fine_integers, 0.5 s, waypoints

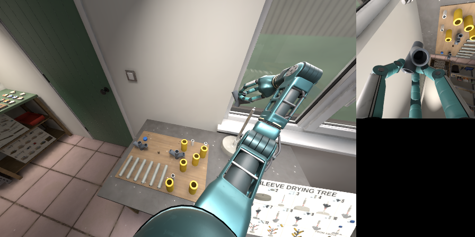R 674 -238 467, 44 55 -71, -74 67 7, 17, tips 0 -35 157, 7 4 153, -7 4 153. Base. Head 8 43. Camera 112 11 791, 72 10 -68, 14 -99 0
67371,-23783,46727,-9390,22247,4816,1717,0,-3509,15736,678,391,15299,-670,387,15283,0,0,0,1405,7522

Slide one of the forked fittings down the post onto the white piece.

67019,-32116,48070,-7961,23605,3010,228,0,-2008,15380,-67,-77,14887,-62,40,14967,1,0,-1,1419,7526
